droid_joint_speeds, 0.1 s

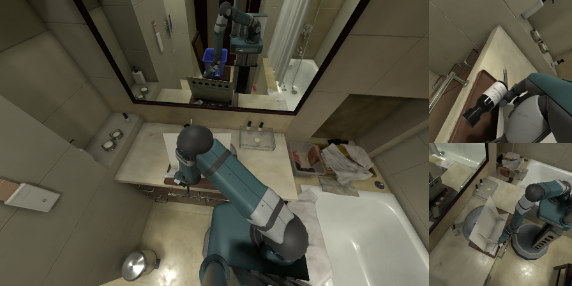R joints -59 58 117 -32 -20, 312 417 883, 19 -8 -98, 26 96 -3, 44, tips 15 6 124, 16 86 125, 6 44 74. Torso joints 813. Base. Head 8 55. Camera 12 184 1754, 57 8 -82, 14 -99 0

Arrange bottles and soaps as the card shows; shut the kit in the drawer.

[0.03, 0.17, -0.13, -0.05, 0.03, 0.55, 0.000, 0.000, 0.000, -0.002, 0.010, -0.007, 0.000, 0.000, 0.000, 0.001, 0.000, 0.000, 0.00, 0.00, 0.00]
